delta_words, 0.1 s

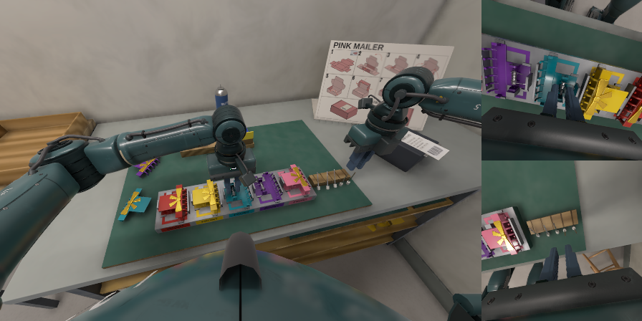R 308 353 328, 0 100 0, 97 0 23, 14. L -22 414 295, 1 100 -1, -97 1 -23, 14. Base. Head 0 46. Camera 1309, 0 72 70, 100 0 0

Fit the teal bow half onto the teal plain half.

R right 0 L left 2 up 18 near 1 ccw 1 B500500500 E500500
